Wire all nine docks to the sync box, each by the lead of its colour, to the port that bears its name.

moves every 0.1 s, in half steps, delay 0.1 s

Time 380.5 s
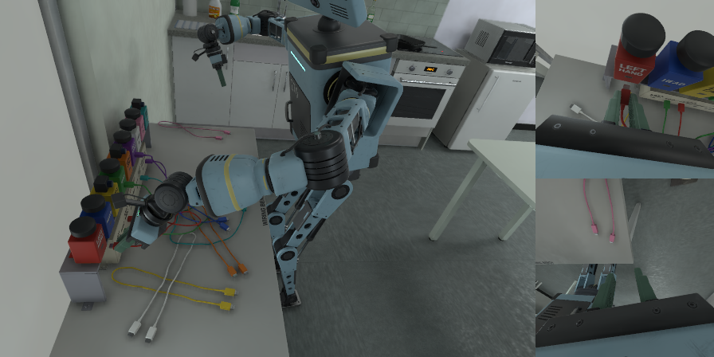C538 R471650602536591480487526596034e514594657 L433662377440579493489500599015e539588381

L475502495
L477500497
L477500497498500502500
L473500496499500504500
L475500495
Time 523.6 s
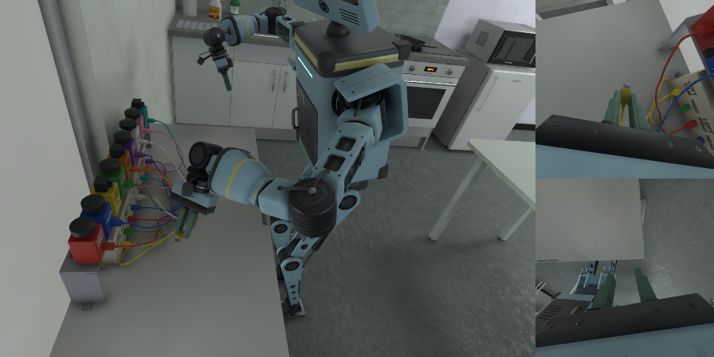C538 R478650591536591478490527596034e522586644 L466669396475586455412500548015e539612373

L458486542500558502500
L460486542500558500500
L460486544500558500500
L458484546500558500500
L458484544500556500500
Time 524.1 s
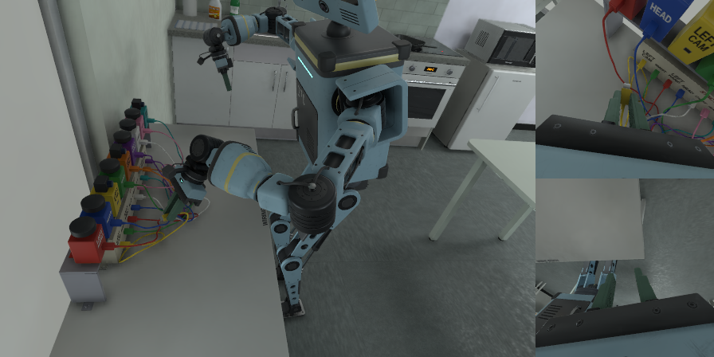C538 R478650591536591478490527596034e522586644 L454665408455586475451500587015e538610372

L444484532500546502500
L432488520500534502500
L430494506500518500500
L439498497500506500500
L459500494
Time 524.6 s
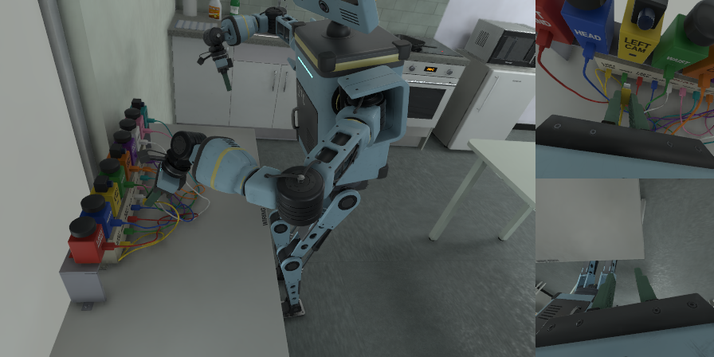C538 R478650591536591478490527596034e522586644 L438662415449586493487500599015e530608377

L475498495
L488498500
L496500499
hold
hold
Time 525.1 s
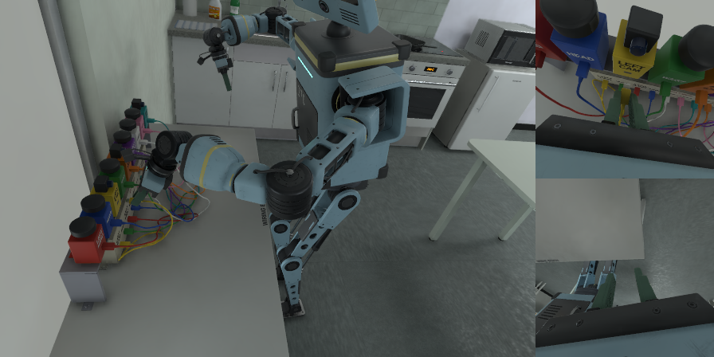C538 R478650591536591478490527596034e522586644 L432662415449586494487500599015e526609380

hold
L490502497500500498500
L479504493499502496500
L475504493
L475504493
L477502497
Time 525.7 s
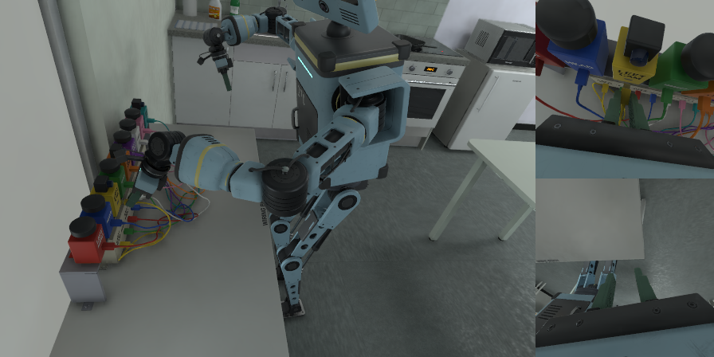C538 R478650591536591478490527596034e522586644 L429662414451587494488501599015e524609382

L479500497
L475502495499500504500
L473502494
L475502495
L473502494
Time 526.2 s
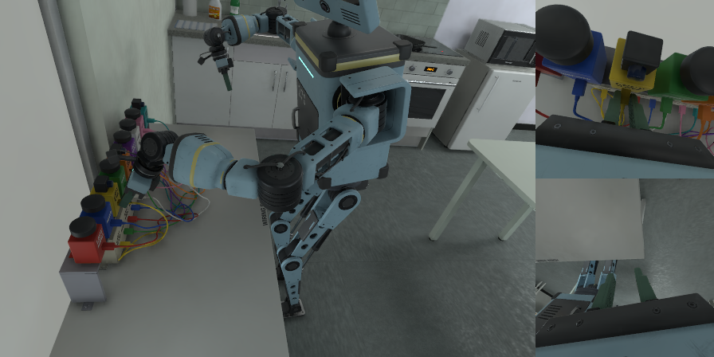C538 R478650591536591478489527596034e522586644 L424663413451587494489501599015e521609385

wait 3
L473502494499500508500
L471502494
hold
hold
L473502496
L483502496499500506500
L494500499
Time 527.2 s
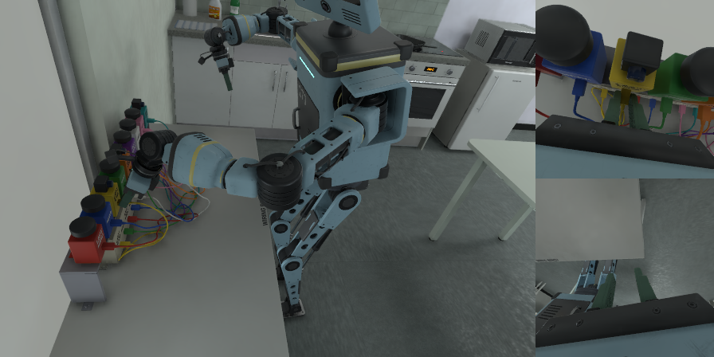C538 R479650591536591478489527596034e522586644 L424663413452588494489501599015e520609385

L496500499
L496500499
L496500499500500502500
hold
L494500499
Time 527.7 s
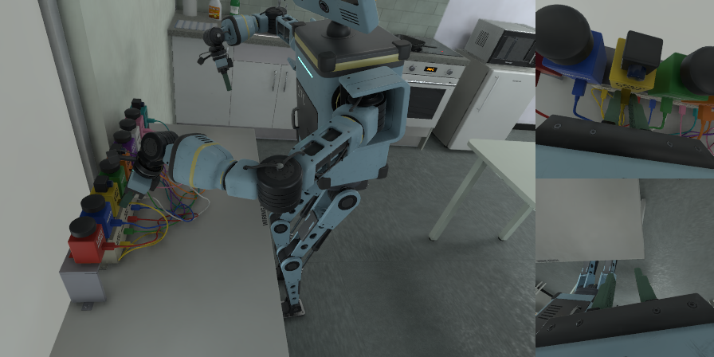C538 R478650591536591478490527596034e522586644 L424663413451587494489501599015e521609384

L486500502501498504500
L478500503501498506500
L474502504499498510500
L472502502500500512500
L472500502501500504500
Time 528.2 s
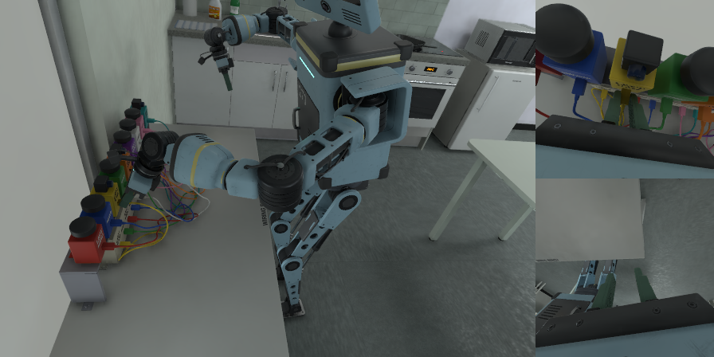C538 R479650591536591478489527596034e522586644 L424663413450586493487501599015e521609385

L472498502503500495500
L472500502501500506500
L472502502499500518500
L470500502501500510500
L470498502504500497500
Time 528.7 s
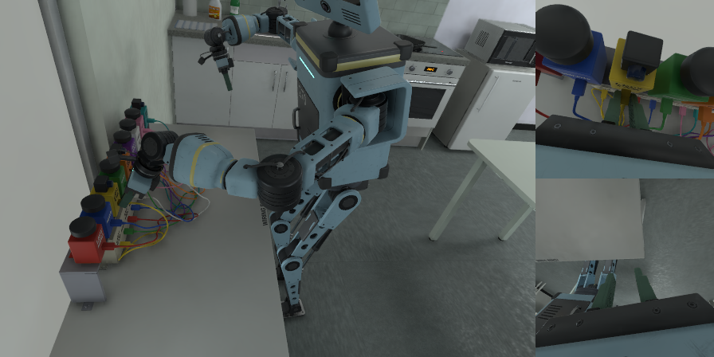C538 R479650591536591478489527596034e522586644 L424663413450587493488501599015e520609385

L470500502502500502500
L472500504500500512500
L484500504
L497498507501498508500
L499498506
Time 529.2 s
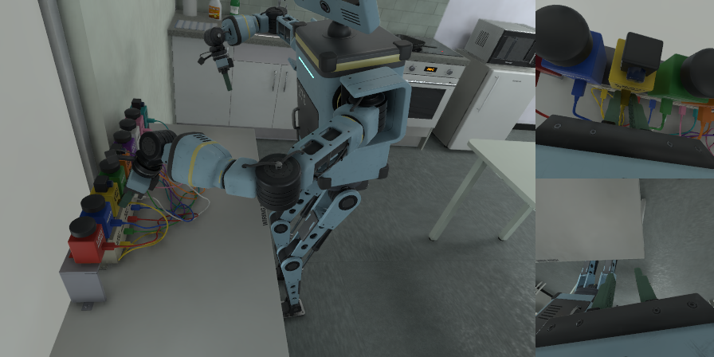C538 R478650591536591478490527596034e522586644 L424663413452587493488501599015e520609385

L499498506
hold
hold
L499498506500502502519
hold
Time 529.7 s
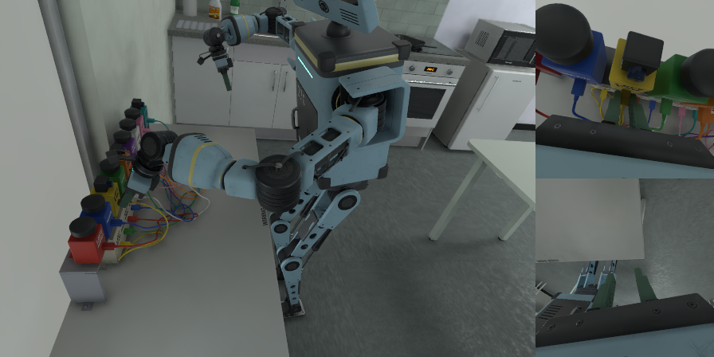C538 R478650591536591478490527596034e522586644 L424663413451587493487501599015e521609384

hold
hold
L502498500
L510484501
L523470503502500498500
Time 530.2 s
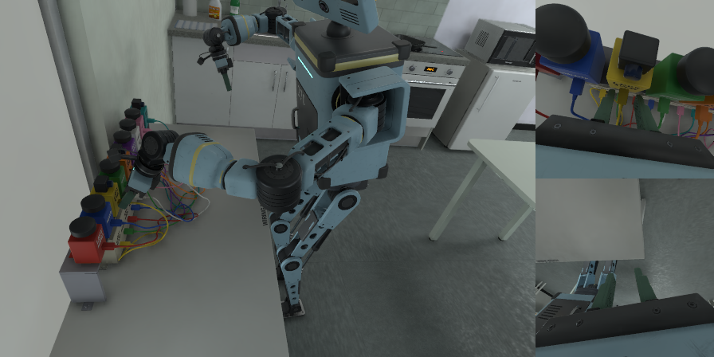C538 R478650591536591478490527596034e522586644 L424662414450586493487500599034e521609384

L549470507502500488500
L576478509503500477500
L591484511504500471500
L597486512504500471500
L597486512503500475500
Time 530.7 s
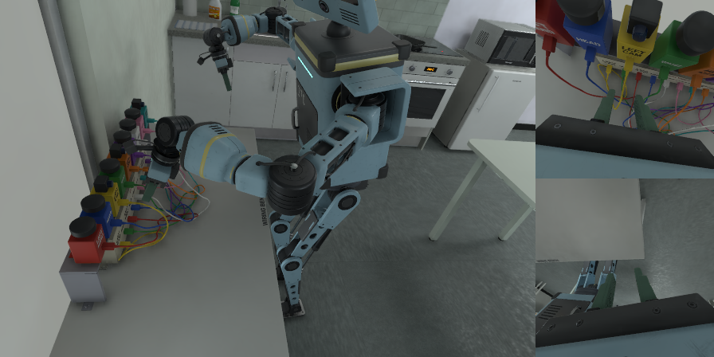C538 R478650591536591478490527596034e522586644 L440656416463593495487500599034e526604378

L595482513501500482500
L591478513503500490500e542480470
L584478510
L566482507
L543488506
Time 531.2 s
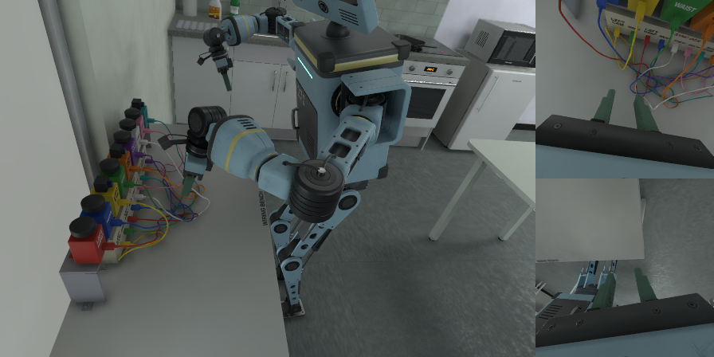C538 R478650591536591478490527596034e522587644 L466649419475597496487500599034e537600370

L523494505
L506498501500500498500
L500500500
hold
hold
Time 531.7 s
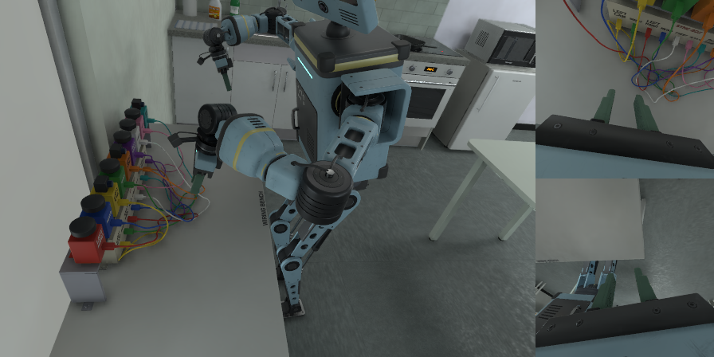C538 R478650591536591478490527596034e522587644 L471648419476597496487501599034e541599369

hold
hold
hold
hold
hold
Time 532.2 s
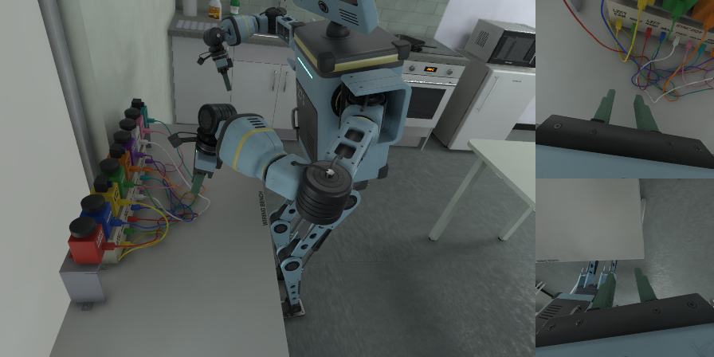C538 R478650591536591478490527596034e522587644 L471648419476597496487501599034e541599369

hold
hold
hold
hold
hold
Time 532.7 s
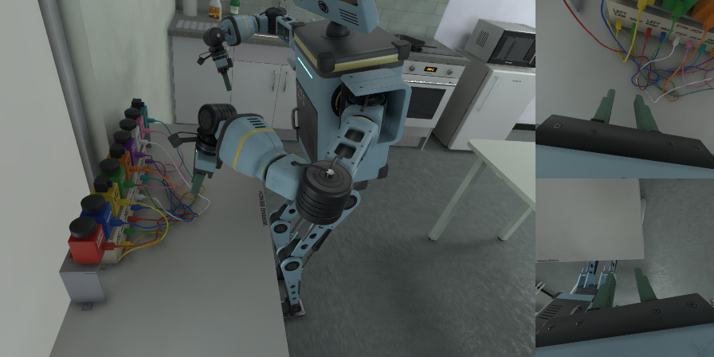C538 R478650591536591478490527596034e522587644 L471648419476597496487501599034e541599369

done
